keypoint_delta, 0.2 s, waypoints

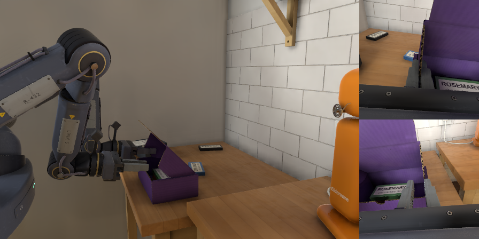R -112 282 757, 93 17 34, 34 3 -94, 18. L -106 301 964, 92 16 35, 36 -3 -93, 2. Base. Camera 403, 0 19 98, 100 1 0

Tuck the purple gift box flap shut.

R482427504474486539478486565 L502501500497505502500504494 B499500500
